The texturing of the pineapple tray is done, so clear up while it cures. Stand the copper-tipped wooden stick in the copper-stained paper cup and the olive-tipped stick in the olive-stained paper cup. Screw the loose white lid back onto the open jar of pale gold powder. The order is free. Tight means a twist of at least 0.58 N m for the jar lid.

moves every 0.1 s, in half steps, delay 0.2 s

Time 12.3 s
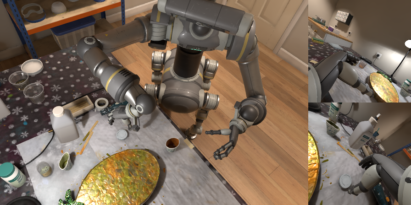C552 R480705377500600500405500531067t513500604i517579605m503579605r490580602l476580590e449649425 L566688352405526482487518597081t513510603i518411604m503411605r489410602l476412586e645725434

R502556500500480500500i500498500m500499500r500496500l500498501e506490494
R502564500500478500500t500509500i500495500m500498500l500498501e506498494
R504562502500482500500t500502500i500498500r500499500e504512494
R502554502m500498500r500499500e502520494
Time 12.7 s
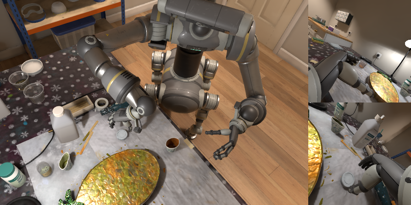C552 R480712377500600500403500523062t513502604i517577605m503577605r490577602l476579590e450647425 L566688352405526482487518597081t513510603i518411604m503411605r489410602l476412586e645726434

R500540500500498500500
R500526500m500499500
R500512500
hold
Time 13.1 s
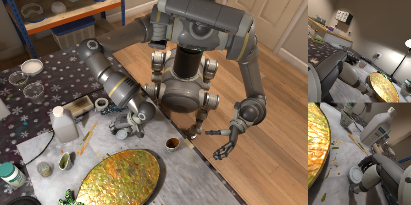C552 R481723377500600500401500515057t513505604i517574605m504575605r490575602l476577591e451650423 L566689352405526483487518597081t513510603i518411604m503411605r489410602l476412586e645725434

hold
Rm500499501
hold
R500504502
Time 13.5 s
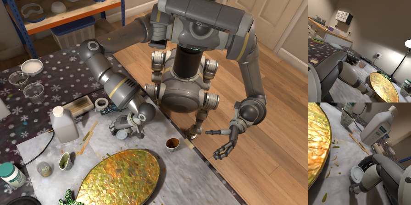C552 R481724377500600500401500515058t512504604i517574605m503575605r490575602l476577591e451651423 L566688352405526482487518597081t513510603i518411604m503411605r489410602l476412586e645725434

Rt501499500
R498504502
Rt500503500i500497500m500498500r500498500l501497501
Rt500506500i500494500m500495500r500495500l501493501
Ri500494500r500495500l500494500
Rt500506500i500494500m500495500r500495500
R500504500500500500500t500505500i500495500m500495500r500495500l500497500
